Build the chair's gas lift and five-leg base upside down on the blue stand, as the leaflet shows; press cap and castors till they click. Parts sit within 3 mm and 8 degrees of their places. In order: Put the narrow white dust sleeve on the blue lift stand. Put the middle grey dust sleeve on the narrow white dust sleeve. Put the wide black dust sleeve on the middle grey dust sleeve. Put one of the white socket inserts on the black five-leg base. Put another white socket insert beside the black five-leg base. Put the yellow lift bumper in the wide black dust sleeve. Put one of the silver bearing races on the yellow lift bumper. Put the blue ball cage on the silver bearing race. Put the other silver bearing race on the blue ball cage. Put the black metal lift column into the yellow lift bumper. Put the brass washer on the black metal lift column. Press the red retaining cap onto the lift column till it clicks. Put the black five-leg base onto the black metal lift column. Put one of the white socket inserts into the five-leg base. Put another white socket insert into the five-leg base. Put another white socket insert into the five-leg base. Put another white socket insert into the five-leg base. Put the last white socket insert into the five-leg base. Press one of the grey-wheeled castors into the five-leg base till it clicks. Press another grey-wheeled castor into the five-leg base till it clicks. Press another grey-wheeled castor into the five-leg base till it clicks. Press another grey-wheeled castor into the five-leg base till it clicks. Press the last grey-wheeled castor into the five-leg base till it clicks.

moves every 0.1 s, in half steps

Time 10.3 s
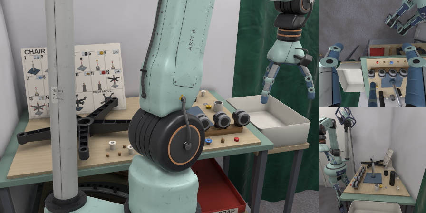C523 R584578454500600500405500533142t500418647i571541647m429541647e517484408

hold
B500500501
B500500505
B499500511
B499501516
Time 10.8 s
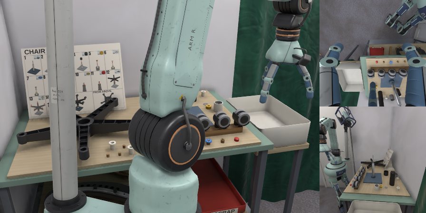C523 R583578456500600500405500531142t500418647i571541647m429541647e517484408

B499501520
B499501526
B498501531
B498501536
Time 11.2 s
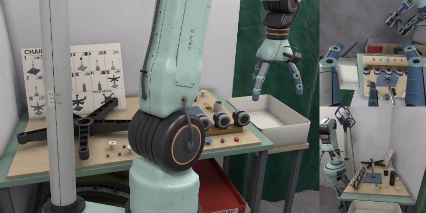C523 R577578461500600500403500524142t500418647i571541647m429541647e515484409

B498501540
B498501545
B497501549
B497501553
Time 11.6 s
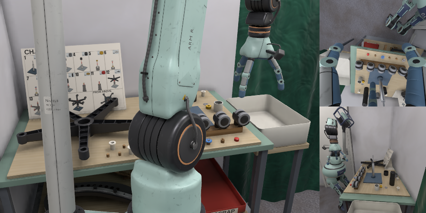C523 R567578470500600500401500510142t500418647i571541647m429541647e512484409

B497501557
B497501561
B497502564
B496502568
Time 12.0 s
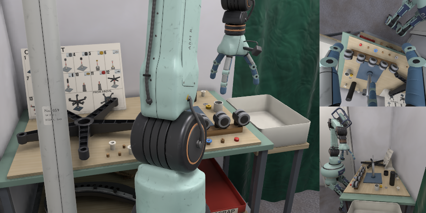C523 R551578479500600500400500492142t500418647i571541647m429541647e508484409

B496502571
B496502573
B496502576
B496502578
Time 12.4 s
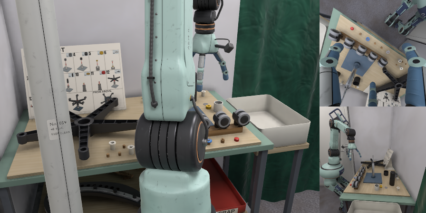C523 R529578486500600500405500469142t500418647i571541647m429541647e503484408

B496502580
B495502582
B495502583
B495502584
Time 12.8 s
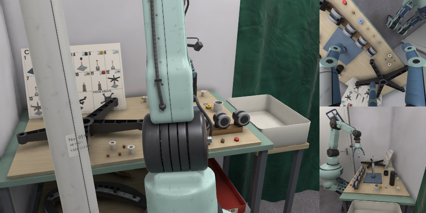C523 R504578487500600500415500447142t500418647i571541647m429541647e498484406

B496502584
B496502586
B495502584
B495502584
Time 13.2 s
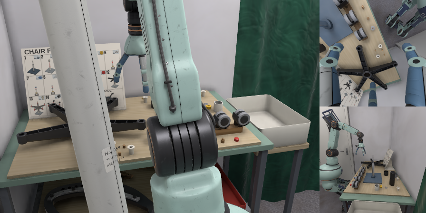C523 R478578482500600500432500426142t500418647i571541647m429541647e494484402

B495502583
B496502584
B496502583
B496502580
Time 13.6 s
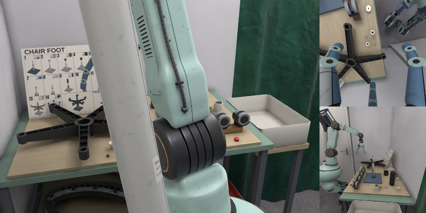C523 R455578471500600500453500412142t500418647i571541647m429541647e490484398

B495502579
B496502576
B496502573
B496501571
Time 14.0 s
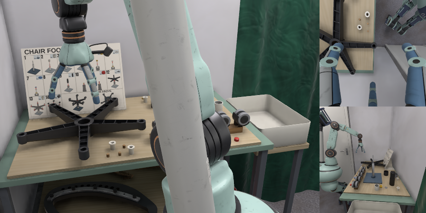C523 R437578456500600500475500403142t500418647i571541647m429541647e488484393

B496501569
B497502565
B497502562
B497501557
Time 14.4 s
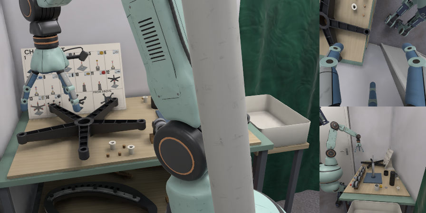C523 R424578440500600500495500400142t500418647i571541647m429541647e488484389

B497501554
B497501549
B497502545
B498502541
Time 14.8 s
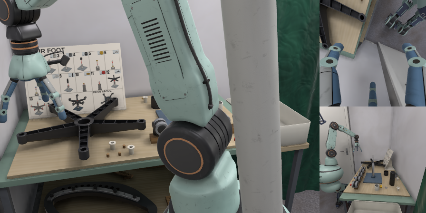C523 R417578426500600500511500401142t500418647i571541647m429541647e488484385

B498501536
B498500531
B499500527
B499501522
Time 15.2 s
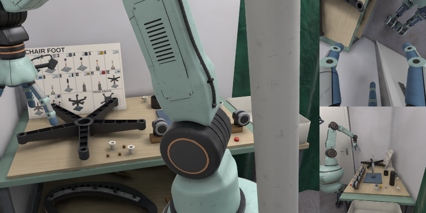C523 R414578417500600500521500402142t500418647i571541647m429541647e488484383

B499501516
B499500511
B500500506
B498499502
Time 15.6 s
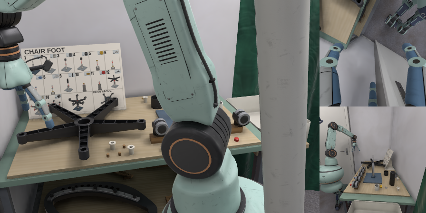C523 R413578413500600500524500403142t500418647i571541647m429541647e488484382

B489493500
B476485500
B464478500
B455474500
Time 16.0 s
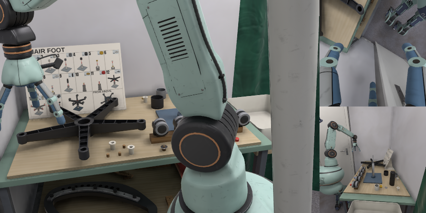C523 R420578421500600500525500403142t500418647i571541647m429541647e496484390

B452472500
B454473500
B459476500
B469481500
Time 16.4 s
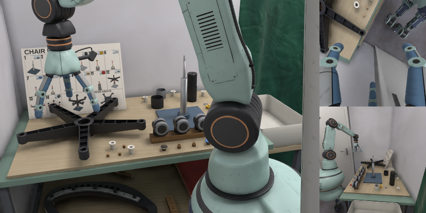C523 R438578438500600500524500403142t500418647i571541647m429541647e513484406

B481488500
hold
hold
hold
